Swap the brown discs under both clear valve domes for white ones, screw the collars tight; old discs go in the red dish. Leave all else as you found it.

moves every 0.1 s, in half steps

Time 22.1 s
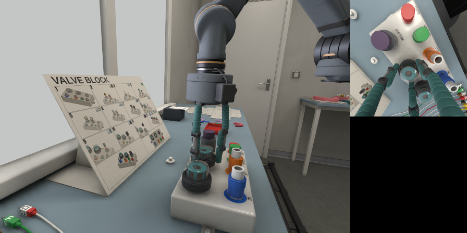C513 R519546351499600500600501497057e558429359

R502502500498392498500
R502502500498392498500
R502502500498394498500
R502502500500392498500
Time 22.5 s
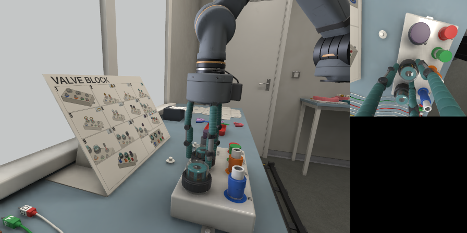C513 R519545351499600500572501569057e559429360

R502502500500400498500
R502502500500436498500
R502502500500476498500
hold
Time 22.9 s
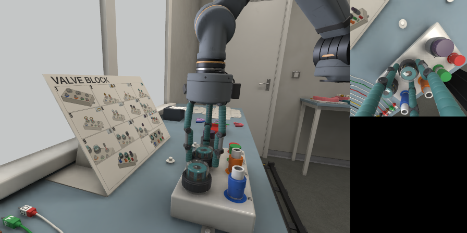C513 R519545351499600500531501595057e559430360

hold
R502502500500500498510
R502502500500500498509
hold
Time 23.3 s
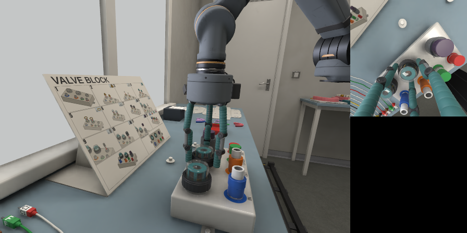C513 R519546351499600500531500595065e559430360

hold
R498500500500508500500
R498500500500548500500
R500500500500592498500
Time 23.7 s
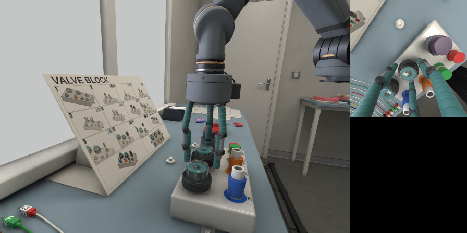C513 R519546351499600500545500589066e559430360

R500500500500614498500
R500500500502618500500
R500498500502618500500
R500498500502618500500
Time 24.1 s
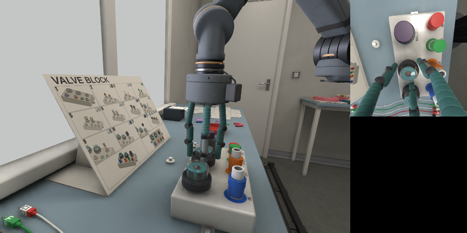C513 R519546351500600500597500525066e558429359

R500500500500618500500
R500500500500616500500
R500500500500618500500e500500502
R500500498502618500500
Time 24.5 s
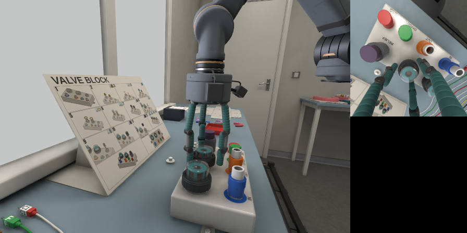C513 R519546351500600500581500442066e558428359

R500500500502618498500
R500500500500618500500
R500500500500618500500
R500500500500616500500
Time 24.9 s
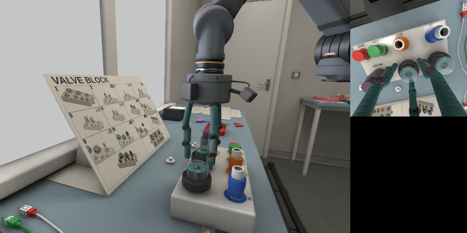C513 R519546351500600500507500400066e557428358

R500500500502618500500
R500500500502618500500
R500500500500618500500
R500500500500618500500
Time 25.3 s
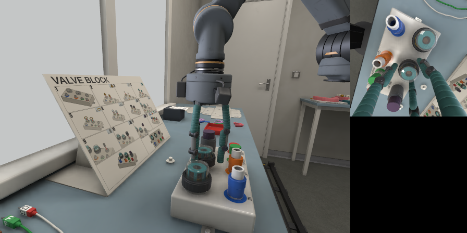C513 R519546351500600500428500430066e556427356

R500500500502616500500
R500500500502616500500
R500500500502618500500
R500500500500610500500
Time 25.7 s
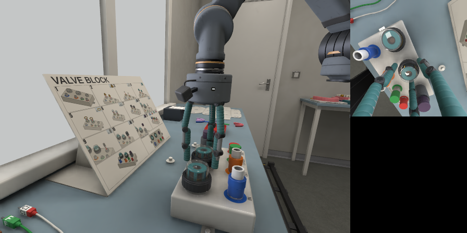C513 R519546351500600500400500510066e556426355

R500500500500570500500
hold
R500500500
hold
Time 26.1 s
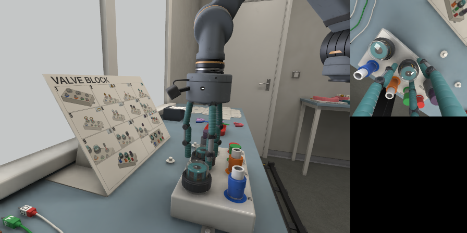C513 R519546351500600500408500540066e555426354

R500500500500500500482
hold
R500500500500498500500
hold
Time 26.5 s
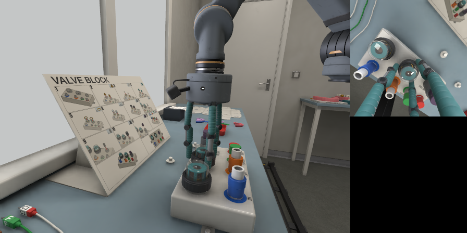C513 R519546351500600500408500539058e555426354

R500500500500490500500
R500500500500456500500
R500500500500418500500
R500500500500398500500
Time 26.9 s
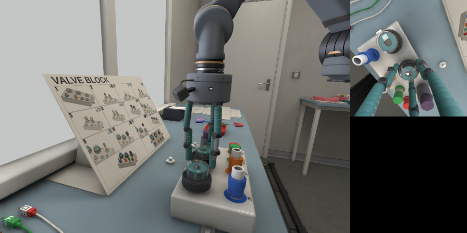C513 R519546351500600500400500499057e556426355

R500500500500394500500
R500500500500394500500
R500500500498394500500
R500500500498394500500
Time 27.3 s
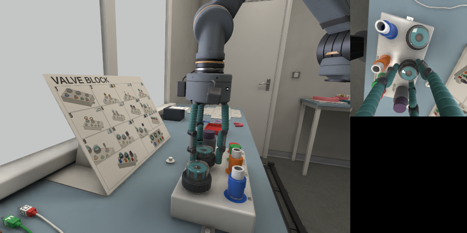C513 R519546351500600500430500429057e556427356

R500500500498394500500
R500500500498394500500
R500500500498394500500
R500500500498394500500
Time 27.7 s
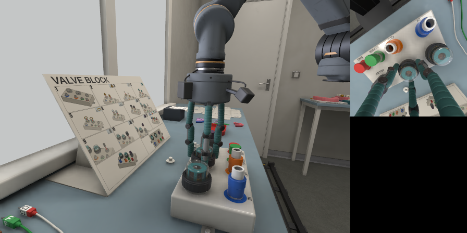C513 R519545351499600501501501400057e557427357

R500500500498394500500
R500500500498394498500
R500500500498394498500
R500500500498394498500
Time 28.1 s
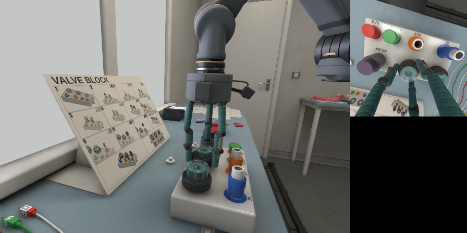C513 R519545351499600501572501430057e557428358

R500500500498394498500
R500500500498394498500
R500500500498394498500
R500500500498392498500
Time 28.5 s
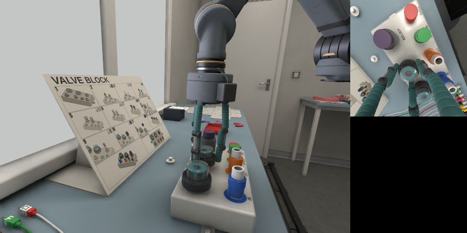C513 R519545351499600500600501502057e558428359

R500498500498388498500
R500498500498386498500
R500496500498386498500
R502498500500388498500
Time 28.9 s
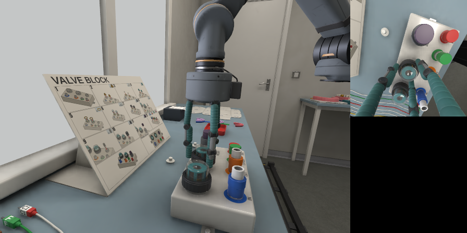C513 R519545351500600499566501575057e559429360

R500498500500396500500
R500498500500432500500
hold
hold
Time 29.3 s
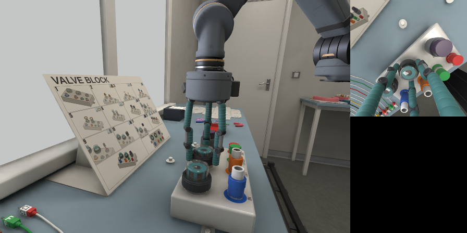C513 R519544351500600500531500595057e559429360

hold
R500486500500506500500
R500468500500512500500
R500446500500518500500
